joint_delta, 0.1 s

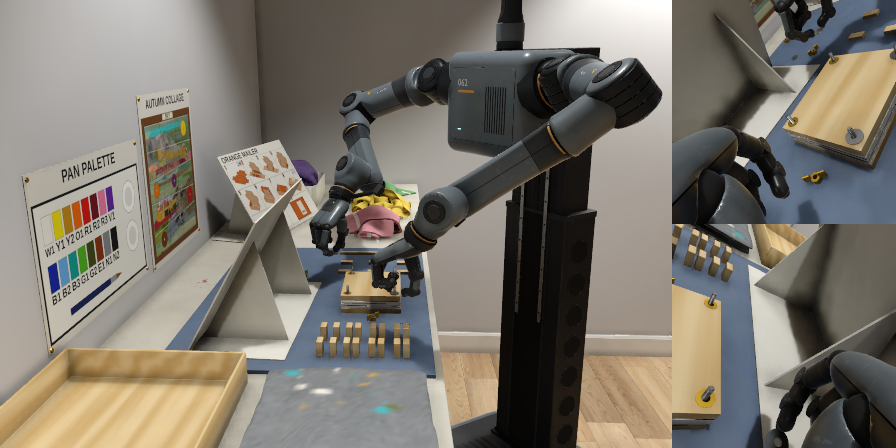R joints 30 73 -74 128 10 -46 70, 453 -159 81, 1 -1 -100, 93 36 0, 5, tips 17 30 108, 25 58 109, 6 45 65, -13 41 58. L joints 65 77 -99 120 69 -18 2, 482 168 88, 0 0 -100, -47 88 0, 14, tips 17 -25 107, 26 -67 109, 6 -44 75, -13 -40 66. Torso joints 736. Base. Camera 1155 1179 557, -46 -85 -26, -88 48 -2

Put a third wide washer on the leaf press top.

R512429485503481428511495t501504499i500496498m500500500r500500500 L498498500498497501502501t500500500i500500500m500500500r500500500 T501 B500500500
